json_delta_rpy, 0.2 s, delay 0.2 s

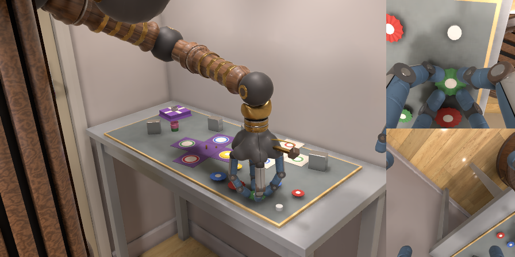R 482 -573 242, 0 0 -100, 0 100 0, 195, tips 0 -110 179, 109 0 179, 0 109 179, -109 0 179. L 436 -174 35, 0 0 -100, -65 -76 0, 31, tips 0 25 179, 25 0 179, 0 -26 178, -25 0 179. Camera -241 -773 598, 57 72 -39, 76 -64 -7

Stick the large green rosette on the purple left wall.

{"left": {"position": {"x": 1.7, "y": 5.6, "z": 12.9}, "grip": 0.13}}
